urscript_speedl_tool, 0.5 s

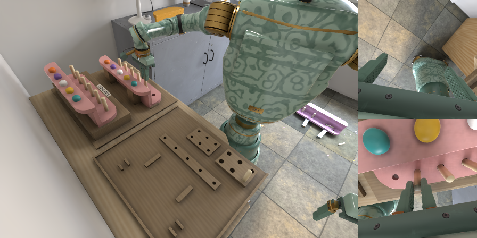R -141 536 764, 0 100 0, -69 0 72, 14. L 453 527 120, 0 100 0, -91 0 42, 110. Base. Camera 638, 3 74 68, 100 -5 0

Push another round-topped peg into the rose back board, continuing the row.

speedl(in_tool([0.001, -0.001, 0.030, 0.00, -0.01, 0.00]), a=5) # right
rq_move(254) # right
speedl(in_tool([0.000, 0.000, 0.000, 0.00, 0.00, 0.00]), a=5) # left
rq_move(0) # left
set_base([0.000, 0.000, 0.000])
